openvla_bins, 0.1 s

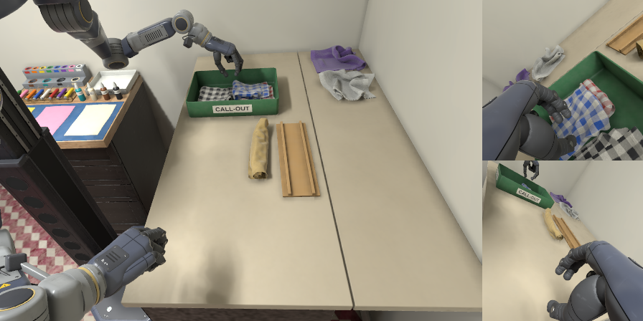R -179 186 572, 19 43 88, 53 -80 27, 38, tips 15 20 124, 24 73 126, 7 73 125, -10 40 66, -21 39 60. L -37 -328 1110, 25 72 65, -96 12 25, 24, tips 15 -27 124, 24 -66 126, 6 -67 125, -10 -40 66, -21 -39 60. Base. Camera 641, -7 -72 -70

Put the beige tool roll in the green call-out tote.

128 128 128 128 128 128 101 128 128 128 128 128 128 128 128 128 128 128 128 128 128 128 127 127 128 128 127 129 64 128 128 128 128 128 128 128 128 128 128 128 128 128 128 128 128 128 128
